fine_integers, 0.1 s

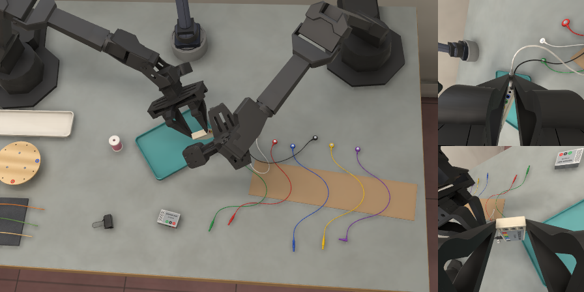R 334 35 141, 49 45 -75, 4 -87 -49, 39. L 325 106 123, -62 -11 -77, 70 35 -62, 4. Camera 1062 192 1541, -44 -7 -90, 2 100 -9
33396,3518,14058,-25457,1166,-6773,3926,32515,10562,12332,-14169,-21477,6337,438

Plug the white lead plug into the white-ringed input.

33378,3515,14035,-25459,1154,-6753,3501,32566,10325,12167,-14161,-21457,6317,10
